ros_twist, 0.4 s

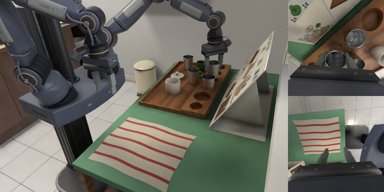R 381 -147 219, 0 0 -100, -100 -8 0, 49. L 561 397 96, 0 0 -100, -65 -76 0, 57. Base. Camera 889 -600 571, -53 68 -51, 82 56 -10

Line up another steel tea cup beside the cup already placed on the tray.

right_twist: {linear: {x: 0.000, y: 0.000, z: 0.000}, angular: {x: 0.00, y: 0.00, z: 0.00}}
right_gripper: {position: 0.049}
left_twist: {linear: {x: -0.002, y: 0.000, z: -0.059}, angular: {x: 0.00, y: 0.00, z: 0.00}}
left_gripper: {position: 0.047}
cmd_vel: {linear: {x: 0.000, y: 0.000}, angular: {z: 0.000}}
